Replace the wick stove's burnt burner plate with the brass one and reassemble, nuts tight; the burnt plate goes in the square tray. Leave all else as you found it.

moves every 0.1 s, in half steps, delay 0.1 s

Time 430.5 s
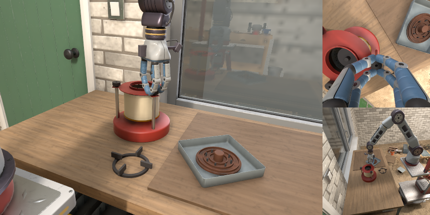C522 R497554418500600500546500411000t519493646i518505646m482507646r482495646e464423361

R500500500500622500500t500499500i500502500m500501500r500497500
R500500500500596500500t500496500i500505500m500505500r500494500
R500500500500548500500t500494500i500507500m500506500r500493500
R500500500500514500500t500492500i500509500m500508500r500491500
Ri500510501m500507501r500490501
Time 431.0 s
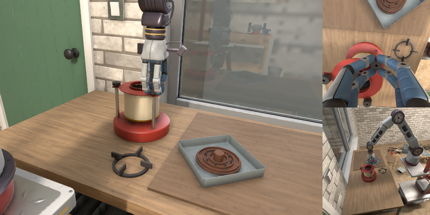C522 R497554418500600500471500404005t519489646i518510646m482512646r482490646e464423361

Rm500503501
R500500500500472500500i500502500r500498500
R500500500500424500500i500499500
R500500500500390500500
R500500500500380500500r500501500
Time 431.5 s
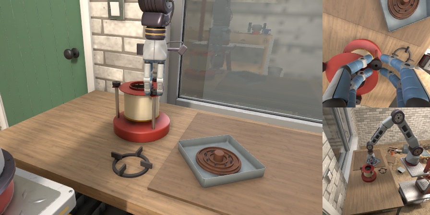C522 R497554418500600500506500400017t519484646i518517646m482516647r482483646e464423361

R500500500500378500500
R500500500500378500500
R500500500499378498500
R500500500499378498500
R500500500500378500500
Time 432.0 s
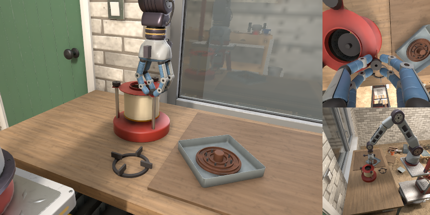C522 R497554418500600500592499461016t519484646i518516646m482516647r482484646e464423361

R500500500500378500500
R500500500500378500500
R500500500500378500500
R500500500500378500500
R500500500500376500500
